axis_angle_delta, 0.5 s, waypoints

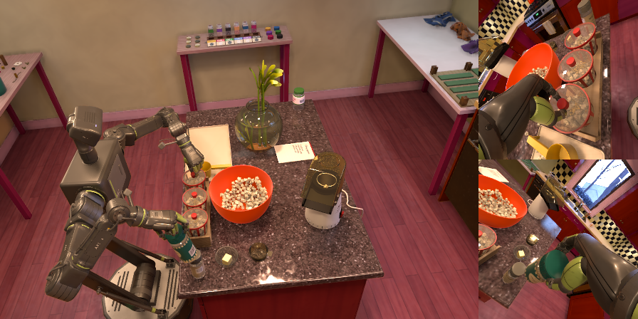R 408 -363 1250, 21 0 -98, 95 25 20, 57, tips 15 10 124, 24 82 125, 6 82 125, -10 43 56, -22 41 51. L 406 116 1069, 0 0 -100, -65 76 0, 8, tips 15 -31 124, 16 -63 125, 7 -45 62, -10 -43 56, -22 -42 51. Base. Camera 699 -1150 2267, -5 75 -66, 100 0 -7

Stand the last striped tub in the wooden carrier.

right position: 0.0 0.0 0.0; gripper: 4.1; thumb: 0.2 3.2 -0.6; index: -0.2 -1.5 -0.2; middle: 0.0 -1.6 -0.4; ring: -0.1 0.0 0.0; little: 0.0 0.0 0.0
left position: 0.1 0.0 -1.0; gripper: 0.0; thumb: 0.2 -1.3 -0.4; index: 0.2 1.2 -0.4; middle: 0.0 0.0 0.0; ring: 0.0 0.0 0.0; little: 0.0 0.0 0.0
base: 0.0 0.0 0.0
